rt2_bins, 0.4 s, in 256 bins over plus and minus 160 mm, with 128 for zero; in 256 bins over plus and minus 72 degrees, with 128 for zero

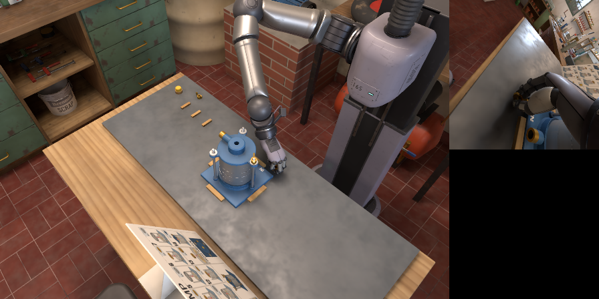R 416 -70 888, 0 0 -100, 29 96 0, 8, tips 13 29 104, 20 50 105, 5 49 106, -8 35 49. Base. Camera 937 292 1755, -41 -47 -78, -73 68 -3

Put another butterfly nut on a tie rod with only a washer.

0 130 126 169 128 128 133 255 129 129 128 128 127 128 128 128 128 128 129 127 128 128 128
